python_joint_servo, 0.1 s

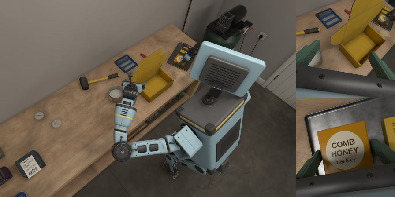R joints 60 54 -24 96 -118 81 -1, 579 -406 904, 43 17 -89, 35 -94 -1, 110. L joints 128 65 -78 116 -78 56 5, 517 195 1177, 51 -61 -61, -77 -64 0, 110. Torso joints 423. Base. Camera -28 681 2234, 33 -38 -86, -67 -74 7
right.servo_j([1.055, 0.942, -0.413, 1.672, -2.052, 1.408, -0.010])
right.gripper.move(0.110)
left.servo_j([2.230, 1.131, -1.361, 2.031, -1.367, 0.984, 0.088])
left.gripper.move(0.110)
torso.move(0.423)
base.move(0.000, 0.000, 0.000)

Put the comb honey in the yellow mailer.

right.servo_j([1.057, 0.941, -0.414, 1.670, -2.052, 1.408, -0.011])
right.gripper.move(0.096)
